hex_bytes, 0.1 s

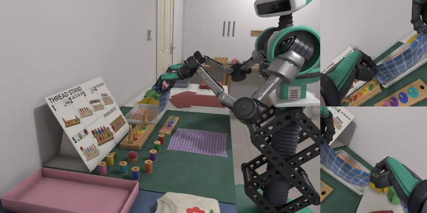R 60 306 1459, -35 94 -1, -93 -35 7, 0, tips 16 43 122, 21 56 125, 4 56 124, -13 52 122, -28 54 109. L 17 315 1265, -32 93 16, 87 36 -33, 0, tips 16 -44 122, 21 -58 125, 4 -59 124, -12 -55 122, -27 -57 110. Base. Camera 496, 0 30 95, 100 -1 0

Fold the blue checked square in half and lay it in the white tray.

7F78518207DB7FE7F8FF58008008008008008008008008008008008008008008007ED7AF81C82B7FA7F6FFF800800800800800800800800800800800800800800800800800800
